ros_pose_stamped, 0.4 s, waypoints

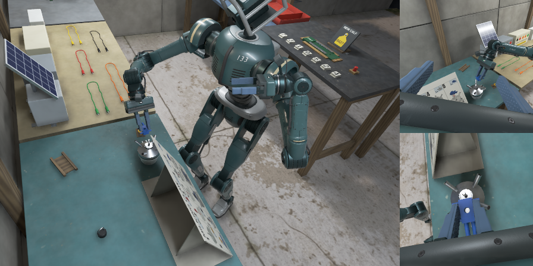R 514 -79 164, 16 53 -83, 96 -29 0, 23. L 351 198 466, 64 -74 -21, -76 -56 -33, 110. Base. Camera 1022 602 983, -57 -44 -70, -69 71 12
right_pose: {position: {x: 0.5138, y: -0.0794, z: 0.1641}, orientation: {x: -0.767, y: -0.572, z: -0.234, w: 0.173}}
right_gripper: {position: 0.0234}
left_pose: {position: {x: 0.3511, y: 0.1980, z: 0.4658}, orientation: {x: 0.640, y: -0.441, z: 0.609, w: 0.159}}
left_gripper: {position: 0.1100}
base: {forward: 0.0000, left: 0.0000, turn_left: 0.000}

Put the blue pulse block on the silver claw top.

right_pose: {position: {x: 0.5203, y: -0.0462, z: 0.1543}, orientation: {x: -0.768, y: -0.571, z: -0.234, w: 0.173}}
right_gripper: {position: 0.0146}
left_pose: {position: {x: 0.3512, y: 0.1982, z: 0.4658}, orientation: {x: 0.640, y: -0.441, z: 0.609, w: 0.159}}
base: {forward: 0.0002, left: 0.0002, turn_left: 0.000}
